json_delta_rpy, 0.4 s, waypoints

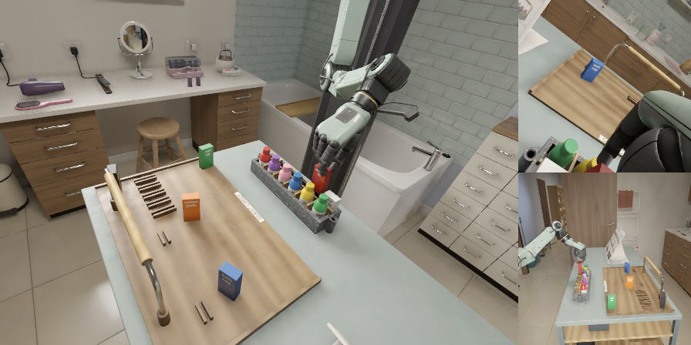R 444 293 151, 2 -2 -100, 99 -13 2, 7, tips 20 38 148, 21 74 150, 8 53 76, -14 52 67. Base. Camera 966 550 527, -57 -55 -61, -75 65 12

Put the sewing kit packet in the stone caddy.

{"arm": {"position": {"x": -1.1, "y": -9.0, "z": -7.7}, "rotation": {"roll": 5.7, "pitch": -1.4, "yaw": -1.9}, "grip": 0.00, "thumb": {"thumb_x": 0.8, "thumb_y": 8.4, "thumb_z": -2.1}, "index": {"index_x": 0.9, "index_y": -7.9, "index_z": -2.2}, "middle": {"middle_x": 0.0, "middle_y": 0.0, "middle_z": -0.1}, "ring": {"ring_x": 0.0, "ring_y": 0.0, "ring_z": -0.1}}}
